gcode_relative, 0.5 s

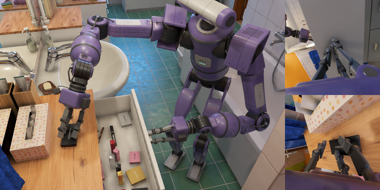R 793 -282 215, 64 7 -77, -76 -8 -64, 43. L 549 -42 96, 69 -73 -4, -3 3 -100, 10. Camera 1170 296 948, -64 -39 -66, -52 85 0

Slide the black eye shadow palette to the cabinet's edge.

T1 G91 G1 X1.3 Y37.3 Z0.6 A0.0 B-0.1 C-20.7 S43.1
T2 G91 G1 X0.0 Y-0.1 Z0.0 A0.0 B0.0 C0.0 S0.0
